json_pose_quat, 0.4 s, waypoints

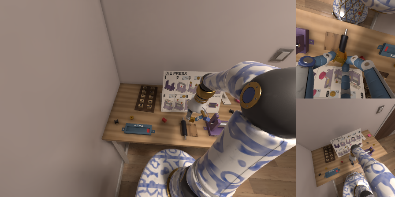R 381 -54 170, -5 6 -100, 29 96 5, 15, tips 0 -33 146, 6 3 146, -5 3 146. Base. Camera 17 156 744, 65 4 -76, 7 -100 0
{"arm": {"position": [0.381, -0.054, 0.170], "rotation": [0.029, -0.144, -0.989, -0.027], "gripper": 0.015, "thumb": [0.000, -0.033, 0.146], "index": [0.006, 0.003, 0.146], "middle": [-0.005, 0.003, 0.146]}, "base": [0.000, 0.000, 0.000]}

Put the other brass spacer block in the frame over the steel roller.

{"arm": {"position": [0.407, -0.216, 0.183], "rotation": [0.040, -0.002, -0.999, -0.017], "gripper": 0.000, "thumb": [0.000, -0.023, 0.143], "index": [-0.006, -0.003, 0.138], "middle": [0.007, -0.004, 0.138]}}
